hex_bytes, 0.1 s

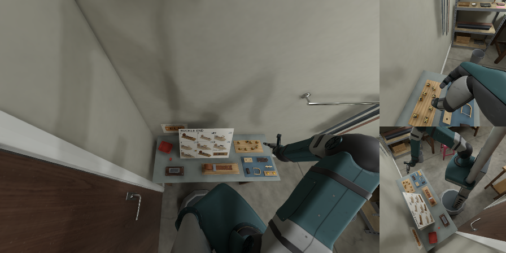R 534 809 326, -25 76 59, 94 34 -5, 18, tips 15 24 125, 15 69 125, 6 44 74. Base. Head 55 60. Camera 1104, 0 87 50, 100 0 0

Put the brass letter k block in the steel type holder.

8367E182382D7EB81AD05800800800800800800800800800800800800800800
